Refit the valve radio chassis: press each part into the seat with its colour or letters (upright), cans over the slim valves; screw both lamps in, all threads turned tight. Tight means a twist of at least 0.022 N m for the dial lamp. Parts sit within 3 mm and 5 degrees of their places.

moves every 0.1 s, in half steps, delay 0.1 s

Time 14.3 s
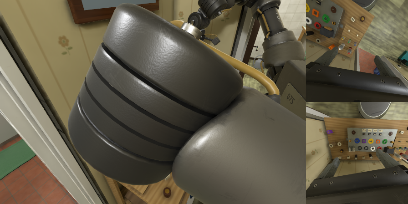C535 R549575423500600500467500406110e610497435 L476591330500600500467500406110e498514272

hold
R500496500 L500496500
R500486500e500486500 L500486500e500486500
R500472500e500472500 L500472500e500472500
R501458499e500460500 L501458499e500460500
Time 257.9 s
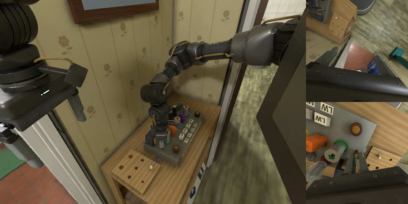C535 R502646364500600500489500401014e531553411 L449555299500600500471500404110e473479243

hold
R500498500
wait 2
R500496500
hold
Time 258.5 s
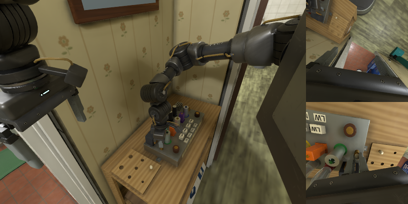C535 R502646364500600500477500403013e532553411 L449556299500600500471500404110e473479242

hold
R500496500500500500508
hold
hold
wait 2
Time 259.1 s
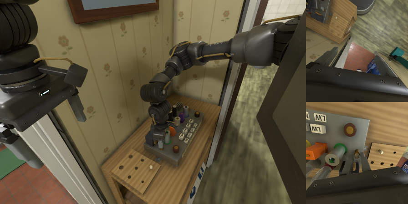C535 R502645364500600500477500403021e532553411 L449555299500600500471500404110e473479242

hold
hold
hold
R501502499
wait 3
R499480499501496501500e494482503
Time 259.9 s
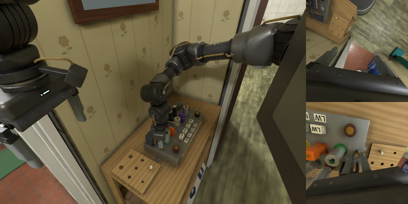C535 R502646364500600500477500403021e532553411 L449556299500600500471500404110e473479242

R496462493500486500500e483458502
R486464478500464500500e465454485
R474480462500442500500e456472469
R466490450500426500500e450484456
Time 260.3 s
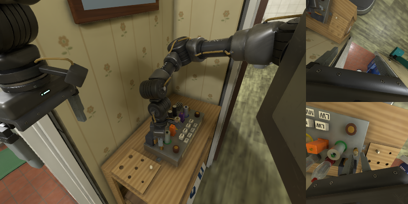C535 R501640362500600500489500401021e528547410 L449555300500600500471500404110e473479243

R462498446500418500506e449492449
R461508444500414500500e451498445
R463520447500416500500e456506445
R471536456500416500500e465516449
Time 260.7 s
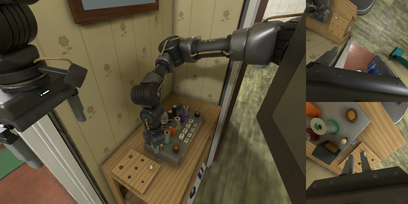C535 R493640351500600500545500411025e518545400 L449556299500600500471500404110e473479243

R480548469500420500500e475522458
R490548482500432500500e486518472
R495542491499446501500
R497530497499462501500
